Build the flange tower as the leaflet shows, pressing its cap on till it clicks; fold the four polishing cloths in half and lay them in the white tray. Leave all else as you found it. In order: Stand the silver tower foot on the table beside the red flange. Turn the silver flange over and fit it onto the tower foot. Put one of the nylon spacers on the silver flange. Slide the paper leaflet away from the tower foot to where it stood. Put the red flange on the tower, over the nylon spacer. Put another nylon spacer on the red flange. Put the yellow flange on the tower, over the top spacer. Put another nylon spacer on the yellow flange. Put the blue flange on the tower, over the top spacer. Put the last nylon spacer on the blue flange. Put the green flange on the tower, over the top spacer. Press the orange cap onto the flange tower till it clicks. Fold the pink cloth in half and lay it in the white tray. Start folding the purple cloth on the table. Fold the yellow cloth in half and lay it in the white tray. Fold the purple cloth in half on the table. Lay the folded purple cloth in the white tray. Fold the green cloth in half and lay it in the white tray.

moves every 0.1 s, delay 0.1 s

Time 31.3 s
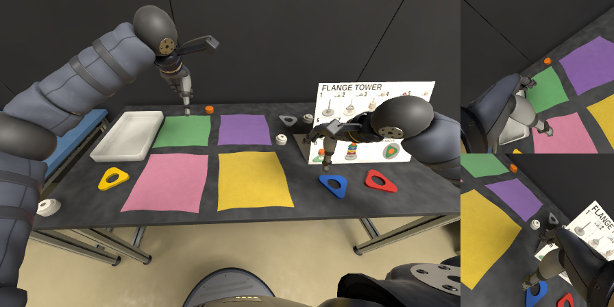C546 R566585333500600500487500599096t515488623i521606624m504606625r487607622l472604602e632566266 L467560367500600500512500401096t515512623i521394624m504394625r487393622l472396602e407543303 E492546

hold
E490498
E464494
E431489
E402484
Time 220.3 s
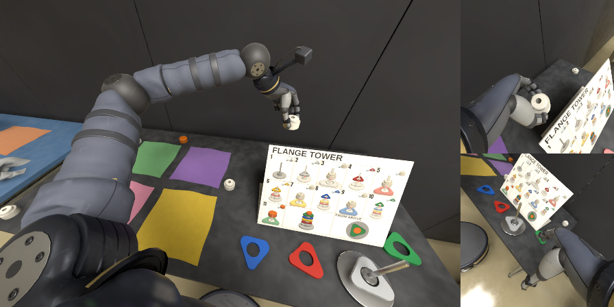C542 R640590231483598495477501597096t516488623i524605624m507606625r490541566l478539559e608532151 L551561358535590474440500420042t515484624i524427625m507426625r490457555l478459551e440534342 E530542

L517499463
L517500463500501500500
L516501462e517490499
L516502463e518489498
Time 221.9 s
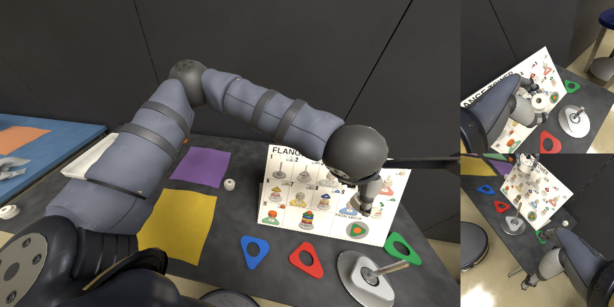C542 R640590231483598495477501597096t516488623i524605624m507606625r490541566l478539559e608532151 L578578295534590474441499419043t517484624i524426625m507426625r490457555l478459551e482527336 E530542

L518525473
L517524475
R500500500 L513519481t500481497i499510498m499510497
L509512488
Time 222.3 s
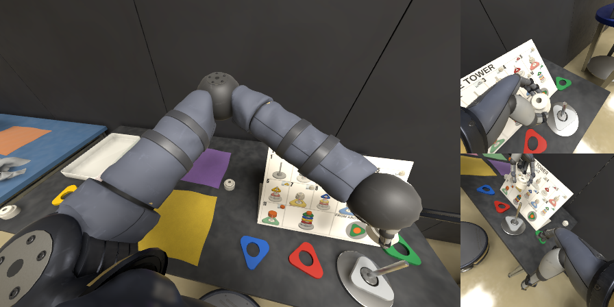C542 R640590231483598495477501597096t516488623i524605624m507606625r490541566l478539559e608532151 L585589284534590474441499419043t517483624i524426626m507426625r490457555l478459551e496532330 E530542

L504506495
hold
hold
hold
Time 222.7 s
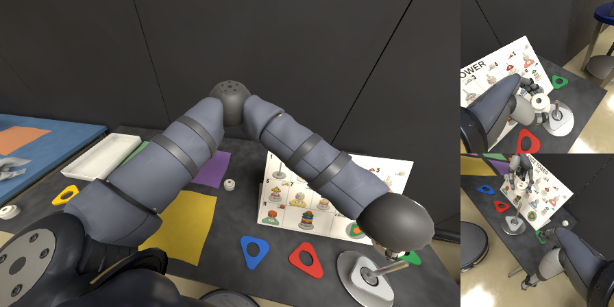C542 R640590231483598495477501597096t516488623i524605624m507606625r490541566l478539559e608532151 L588592280534590474441500419042t516484625i524426625m506426625r490457555l478459551e500534328 E530542

hold
L503500497
L507501494e509507495
L511502491e513515494
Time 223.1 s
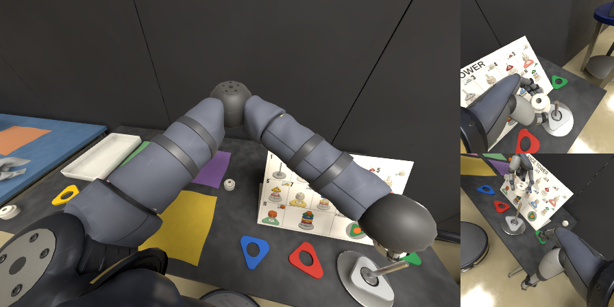C542 R640590231483598495477501597096t516488623i524605624m507606625r490541566l478539559e608532151 L589592280534590474441500419042t516484625i524426625m506426625r490457555l478459551e501534328 E530542

L514502489500500501500e515523494
L515502489t500481496e516523492
L514503490e515522491
L511502492e511518493
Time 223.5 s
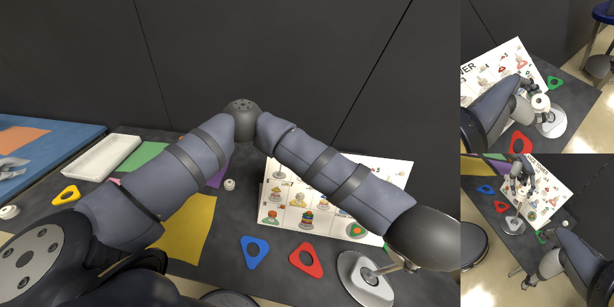C542 R640590231483598495477501597096t516488623i524605624m507606625r490541566l478539559e608532151 L595594275533591474441499419042t516484625i524426625m506426625r490457555l478459551e506543325 E530542

L507501494e507512495
L503500497e504507497
Le501501499
hold
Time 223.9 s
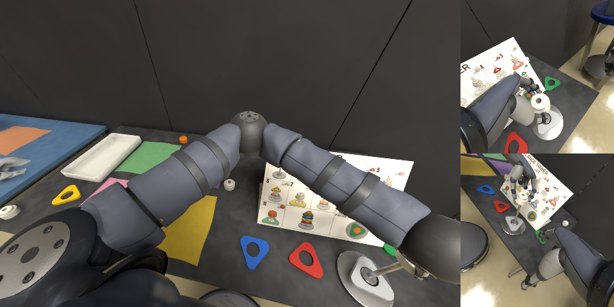C542 R640590231483598495477501597096t516488623i524605624m507606625r490541566l478539559e608533151 L598594273533591474441499419042t516484624i524426625m506426625r490457555l478459551e510549323 E530542

hold
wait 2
L499501500
L499503500
L500504500
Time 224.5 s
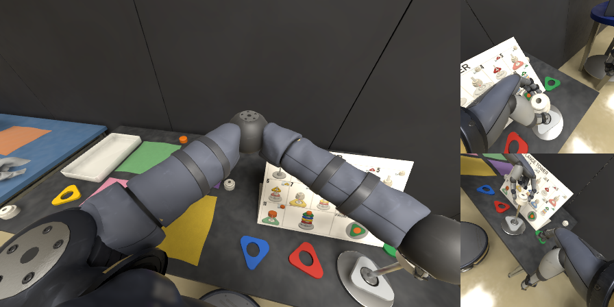C542 R640590231483598495477501597096t516488623i524605624m507606625r490541566l478539559e608532151 L597594273534591474441499419042t516484624i524426625m506426625r490457555l478459551e510548323 E530542

L500505500
L500505500
L499504500
L499504500
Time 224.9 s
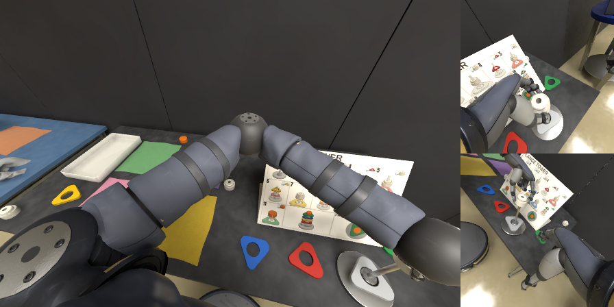C542 R640590231483598495477501597096t516488623i524605624m507606625r490541566l478539559e608532151 L598596273534591474441499419042t516484624i524426625m506426625r490457555l478459551e510549323 E530542

L500504500
L500504500
L500504500e500510501
L500503500e500511501
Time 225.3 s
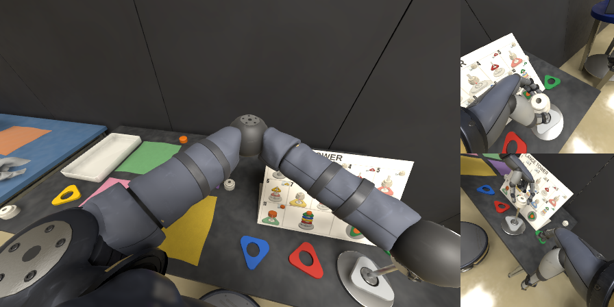C542 R640590231483598495477501597096t516488623i524605624m507606625r490541566l478539559e608533151 L598598273534591475441499419042t516484624i524426625m506426625r490457555l478459551e510551323 E530542

hold
L499501500
hold
hold
Lt500481497
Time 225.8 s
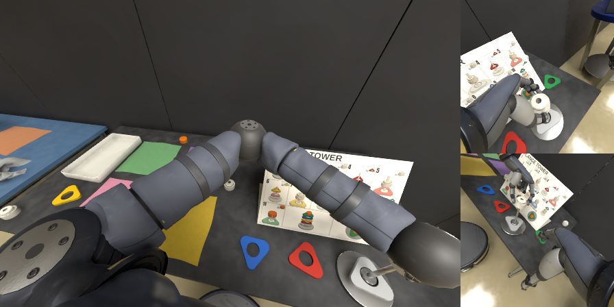C542 R640591231483598495477501597096t516488623i524605624m507606625r490541566l478539559e608533151 L598600273534591474441499419042t515484624i524426625m506426625r490457555l478459551e510554323 E530542

hold
hold
hold
L499501501
L499503501
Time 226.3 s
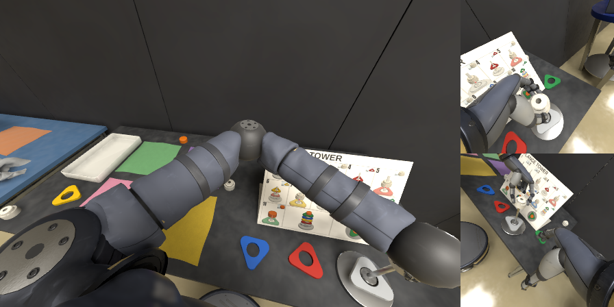C542 R640591231483598495477501597096t516488623i524605624m507606625r490541566l478539559e608533151 L597600273534591474441499419042t514484624i524427625m506426625r490457555l478459551e510554323 E530542

L500505500e500507500
L500506499e500509500
Re500498500 L500505500e501510501
L499504500e499510500
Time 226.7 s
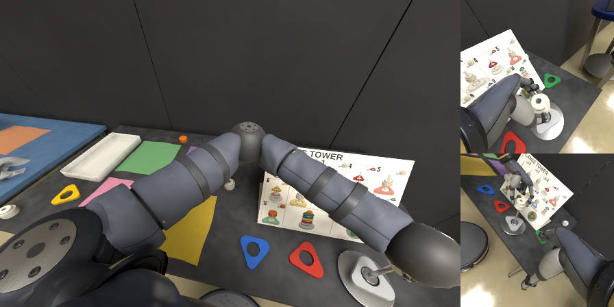C542 R640589231483598495477501597096t516488623i524605624m507606625r490541566l478539559e608532151 L597601273534591474441499419042t514484624i524427625m506426625r490457555l478459551e510555323 E530542

L499506500e499510500
L499506500e500509499
L500506500e500504500
L500506500e500503500
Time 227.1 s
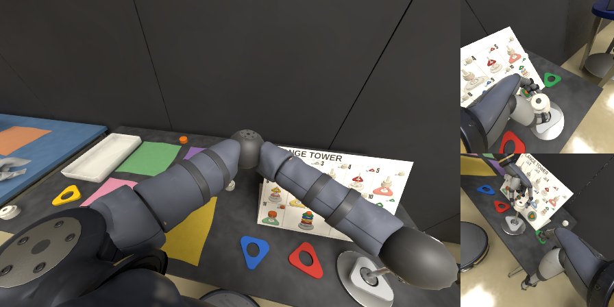C542 R640591231483598495477501597096t516488623i524605624m507606625r490541566l478539559e608532151 L597604273534591474441499419042t515484624i524427625m506426625r490457555l478459551e510560323 E530542

L500505500
L499504500
L499505500t502481496e499507500
L500506500e499511499
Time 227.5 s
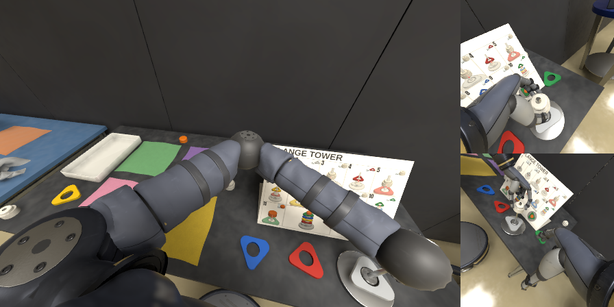C542 R640590231483598495477501597096t516488623i524605624m507606625r490541566l478539559e608532151 L597606273534591474441499419042t515484624i524427625m506426625r490457555l478459551e510561323 E530542

L500506500e499510499
L500505500e499509499
L499505500e499509499
L499505500e499509499
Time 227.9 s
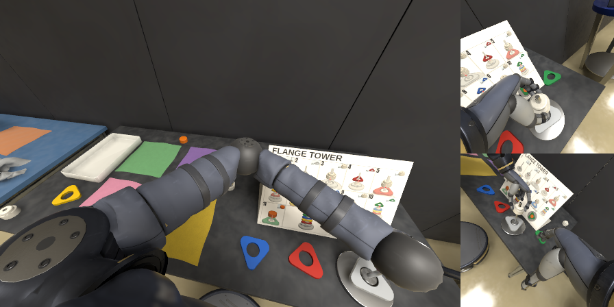C542 R640591231483598495477501597096t516488623i524605624m507606625r490541566l478539559e608532151 L597609273534591474441499419042t515484624i524427625m506426625r490457555l478459551e509566322 E530542

L500506500e499509499
L500506500e499508499
L499505500e499507499
L499505500e499508499
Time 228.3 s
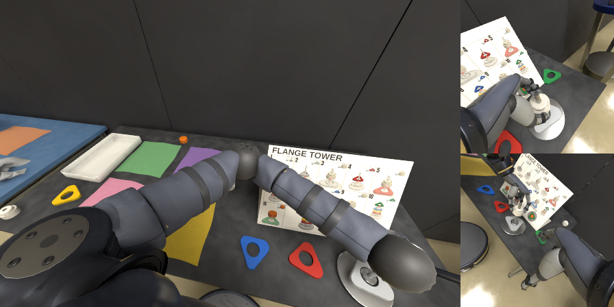C542 R640590231483598495477501597096t516488623i524605624m507606625r490541566l478539559e608532151 L597612273534591474441499419042t515484624i524427625m506426625r490457555l478459551e509570322 E530542

L500505500e498510499
L500506500e499509498
L499506500e498508499
L499506500
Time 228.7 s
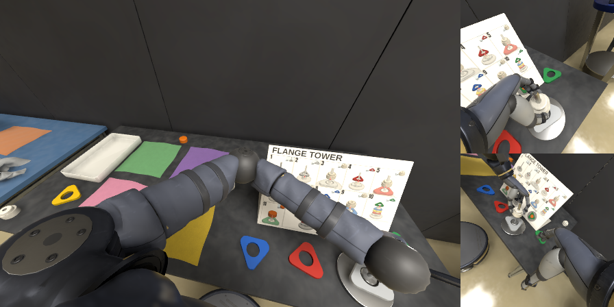C542 R640590231483598495477501597096t516488623i524605624m507606625r490541566l478539559e608532151 L597614273534591474441499419042t515484624i524427625m506426625r490457555l478459551e508573321 E530542

L500505500
L500505500
L500505500
L499505500
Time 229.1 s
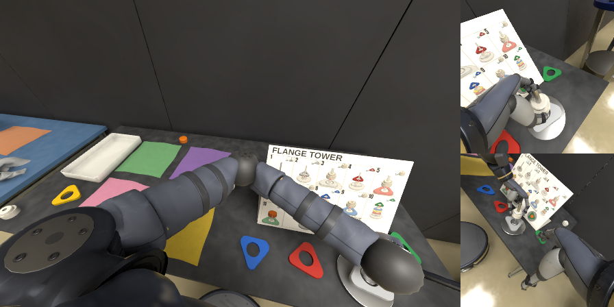C542 R640590231483598495477501597096t516488623i524605624m507606625r490541566l478539559e608532151 L597616273534591474441499419042t515484624i524427625m506426625r490457555l478459551e508575321 E530542

L499506500e498508499
L500506500e498510498
L500505500e498509498
L500505500e498508498
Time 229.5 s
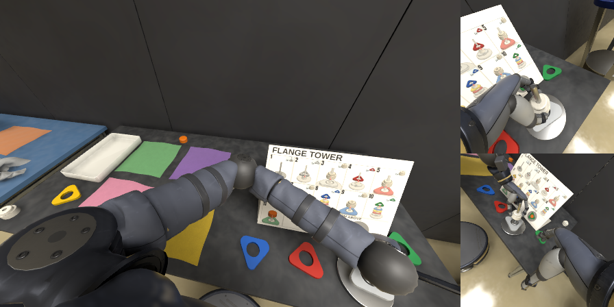C542 R640590231483598495477501597096t516488623i524605624m507606625r490541566l478539559e608532151 L597619273534591474441499419042t515484624i524427625m506426625r490457555l478459551e507578320 E530542

L499506500e498509498
L499505500e498507499
L500505500
L500506500
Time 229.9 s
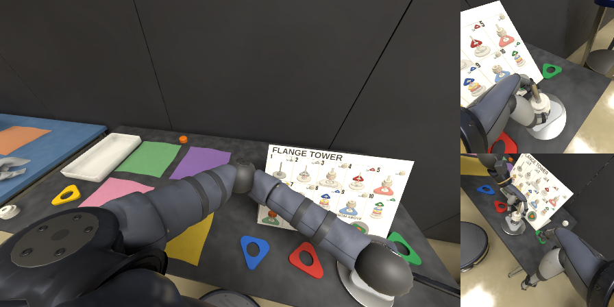C542 R640590231483598495477501597096t516488623i524605624m507606625r490541566l478539559e608532151 L597621273534591474441499419042t515484624i524427625m506426625r490457555l478459551e506581320 E530542

L499506500
L499505500
L500505500e498507498
L500505500e497509497
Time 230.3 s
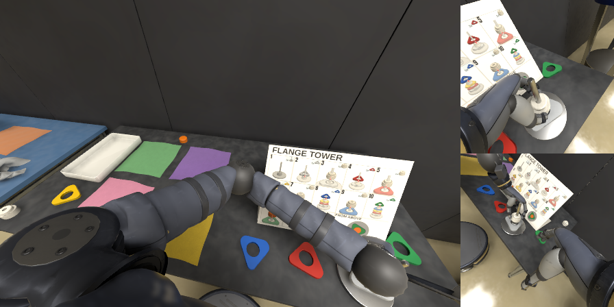C542 R640590231483598495477501597096t516488623i524605624m507606625r490541566l478539559e608532151 L597624273534591474441499419042t515484624i524427625m506426625r490457555l478459551e506583319 E530542

L500505500e497509497
L499506500e498507498
L499506500501500499500e498508498
L500505500e498507498
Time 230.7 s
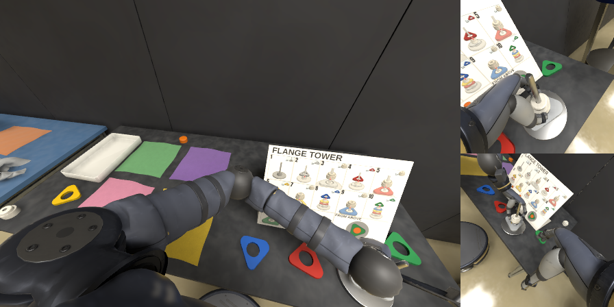C542 R640590231483598495477501597096t516488623i524605624m507606625r490541566l478539559e608532151 L597626273534591475441499419042t515484624i524427625m506426625r490457555l478459551e505587318 E530542

L500505500500500500500
L500505500
L499504500t502481497i498509498
hold
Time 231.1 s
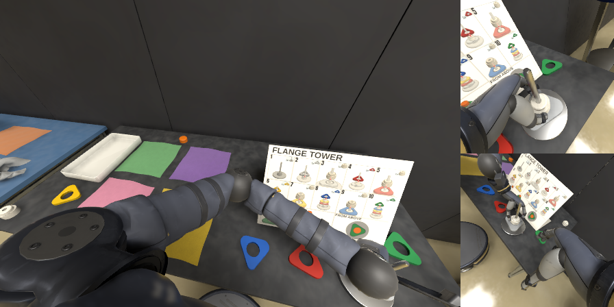C542 R640590231483598495477501597096t516488623i524605624m507606625r490541566l478539559e608532151 L598629273534591475441500419042t515484624i524427625m506426625r490457555l478459551e504589317 E530542

hold
L500500500
hold
L500501500
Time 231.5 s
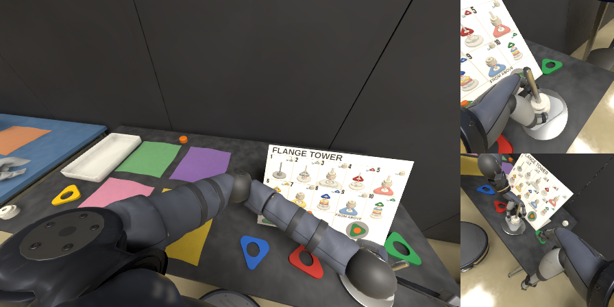C542 R640590231483598495477501597096t516488623i524605624m507606625r490541566l478539559e608532151 L597629273534591475441500419042t516484624i523427625m506426625r490457555l478459551e504589317 E530542

L500502500
L500502500
L499502500
L499502500
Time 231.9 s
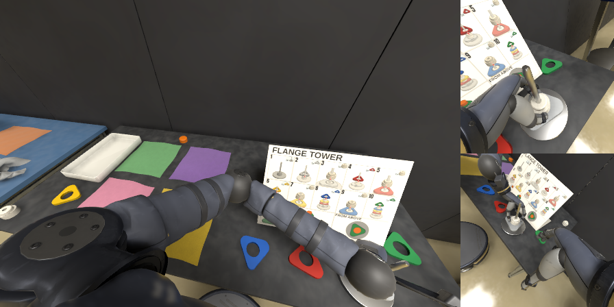C542 R640590231483598495477501597096t516488623i524605624m507606625r490541566l478539559e608532151 L598630273534591475441500419042t516484624i523427625m506426625r490457555l478459551e504590317 E530542

L500502500
L500502500
L500503500e498506498
L500504500e496510496
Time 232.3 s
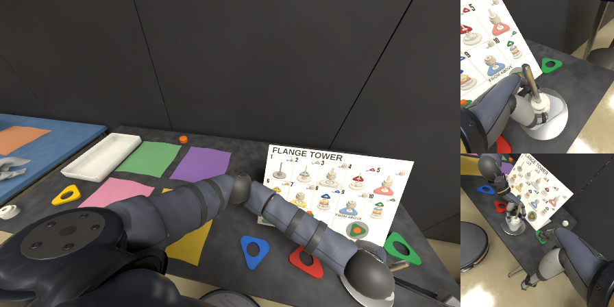C542 R640590231483598495477501597096t516488623i524605624m507606625r490541566l478539559e608532151 L598630273534591475441500419042t516484624i523427625m506426625r490457555l478459551e504590317 E530542

L500500500e500499500
Lt500481497m501509498
hold
hold
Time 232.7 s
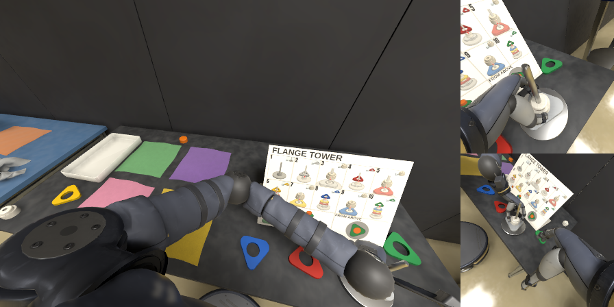C542 R640590231483598495477501597096t516488623i524605624m507606625r490541566l478539559e608532151 L597631273534591475441500419042t516484624i523427625m506426625r490457555l478459551e504591317 E530542

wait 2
Lt500481497m500505499
Lt500484498i500505500
Lt499496501i499494502m499516490r500500501
Lt500510502i498480502m499530470r500502503l500500501
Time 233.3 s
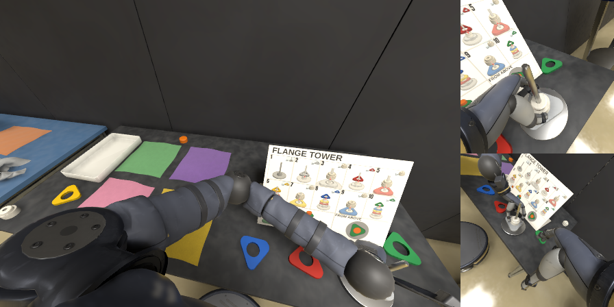C542 R640590231483598495477501597096t516488623i524605624m507606625r490541566l478539559e608532151 L598631273534591475441500419043t515484624i524426626m507426625r490457556l478459551e504591317 E530542

Lt500522500i496473500m499531455r500501505l501501504
Lt499520499i494478498m501525457r500502508l500501505
Li494487496m502516470l501503505
Lt500509498i496494498l500501505
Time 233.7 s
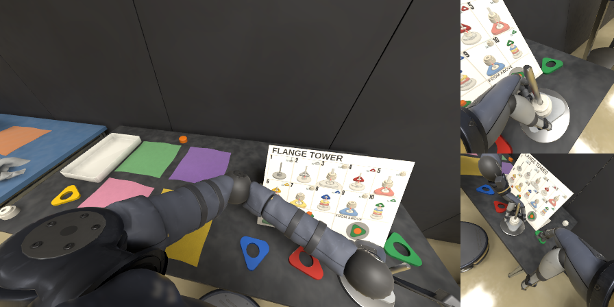C542 R640590231483598495477501597096t516488623i524605624m507606625r490541566l478539559e608532150 L597631273534591475441499419064t515506625i518399626m506455581r490459562l478460555e504591316 E530542

Lm500501495r500500502l501501503
Lr500500502
R500500502 L500500502
R500501508502501499500 L496497502
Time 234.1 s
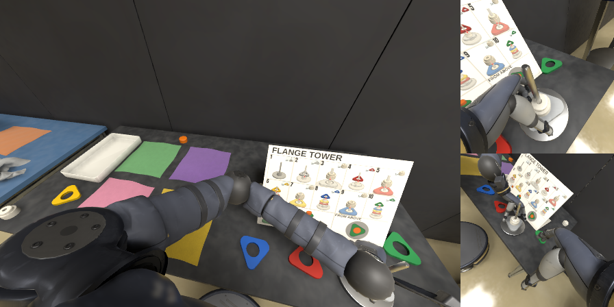C542 R640590231483598495477501597096t516488623i524605624m507606625r490541566l478539559e608532151 L597631273534591475441500419071t515512623i516395624m506456575r490460566l479461559e504591316 E530542

R500504516504502499500 L491494504
R501507528506502499500 L486492507
R502509538507503498500 L483491510
R502510542508504497500 L481492511
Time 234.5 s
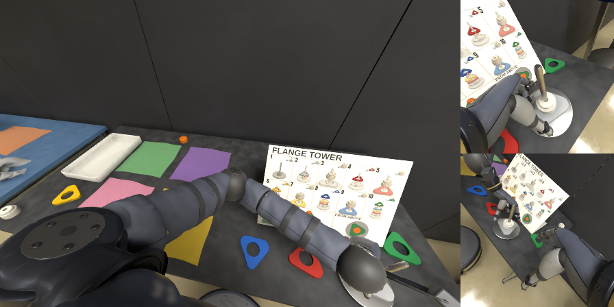C542 R641593241485599502479495598096t516488623i524605624m507606625r490541566l478539559e611535153 L593628275534591475441500419071t515512623i516395624m506456574r490460566l479461559e501590319 E530542

R501509541509504497500 L479493510e484496514
R501509541510504497500 L478494508500499500500e484497513
R501510541509504497500 L478496508500498500500e483499512
R501510541509503497500 L478498509500498500500
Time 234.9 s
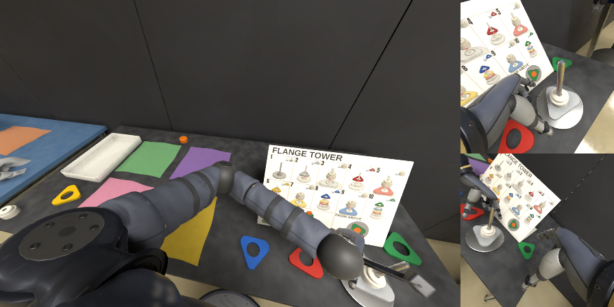C542 R642597259489598515485483597096t516488623i524605624m507606625r490541566l478539559e617543159 L584625280535590475442500419071t515512623i516395624m506456574r490460566l479461559e494589325 E530542

R502510542509503497500 L477498509500498500500
R502510542509504497500 L477499508499498500500
R501511541509504497500 L477499508
R500513540507503498500 L477499508500498500500e481499509
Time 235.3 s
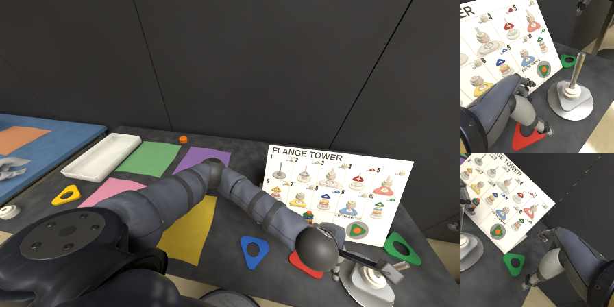C542 R643601278494596528489471595096t516488623i524605624m507606625r490541566l478539559e623554167 L574624283536590476445500417071t515512623i516395624m506456574r490460566l479461559e486590329 E530542

R498516539505502499500 L477499508e482497509
R497518539 L477499508500498500500e480498508
R496520538 L477499508500498500500
R496516530 L482499506
